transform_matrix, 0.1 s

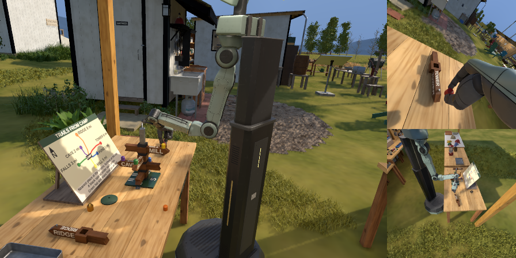R 481 95 99, 1 -3 -100, 31 -95 3, 7, tips 20 37 148, 21 72 151, 8 54 76, -13 52 67. Base. Camera -730 1046 740, 66 -67 -33, -70 -71 5
matrix: 0.951 0.309 0.006 0.481 0.309 -0.950 -0.035 0.095 -0.005 0.035 -0.999 0.099; gripper: 0.007; thumb: 0.020 0.037 0.148; index: 0.021 0.072 0.151; middle: 0.008 0.054 0.076; ring: -0.013 0.052 0.067
base: 0.000 0.000 0.000

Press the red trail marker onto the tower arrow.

matrix: 0.968 0.251 0.004 0.488 0.251 -0.967 -0.035 0.090 -0.005 0.035 -0.999 0.089; gripper: 0.000; thumb: 0.022 0.054 0.143; index: 0.024 0.055 0.144
base: 0.000 0.000 -0.001
